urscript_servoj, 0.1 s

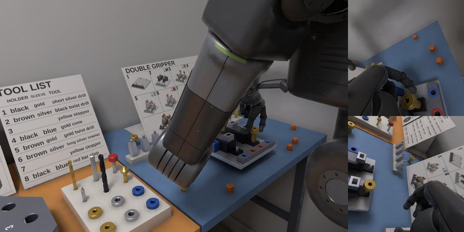R joints 50 27 -41 73 75 -78 -49, 536 -137 151, 0 0 -100, 25 97 0, 21, tips 15 22 124, 15 73 125, 6 44 74, -10 40 66, -22 39 60. L joints 28 11 -58 108 26 -75 7, 343 -88 97, 1 0 -100, -53 85 -1, 6, tips -1 -32 124, 32 -63 125, 7 -44 70, -10 -42 62, -22 -41 56. Torso joints 396. Base. Camera -187 456 425, 84 -42 -36, -46 -88 -4
servoj([0.8733, 0.4650, -0.7094, 1.2815, 1.3080, -1.3589, -0.8602]) # right
rq_move(198) # right
set_thumb([0.015, 0.022, 0.124]) # right
set_index([0.015, 0.073, 0.125]) # right
set_middle([0.006, 0.044, 0.074]) # right
set_ring([-0.010, 0.040, 0.066]) # right
set_little([-0.022, 0.039, 0.060]) # right
servoj([0.4849, 0.1856, -1.0079, 1.8868, 0.4474, -1.3089, 0.1280]) # left
rq_move(238) # left
set_thumb([-0.001, -0.032, 0.124]) # left
set_index([0.032, -0.063, 0.125]) # left
set_middle([0.007, -0.044, 0.070]) # left
set_ring([-0.010, -0.042, 0.062]) # left
set_little([-0.022, -0.041, 0.056]) # left
set_torso([0.396])
set_base([0.000, 0.000, 0.0000])

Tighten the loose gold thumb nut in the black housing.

servoj([0.8725, 0.4662, -0.7092, 1.2844, 1.3078, -1.3590, -0.8587]) # right
rq_move(199) # right
set_index([0.015, 0.072, 0.125]) # right
set_little([-0.021, 0.039, 0.060]) # right
servoj([0.4843, 0.1856, -1.0085, 1.8888, 0.4469, -1.3091, 0.1286]) # left
rq_move(211) # left
set_thumb([0.011, -0.025, 0.124]) # left
set_index([0.020, -0.070, 0.125]) # left
set_ring([-0.010, -0.042, 0.063]) # left
set_little([-0.021, -0.041, 0.056]) # left
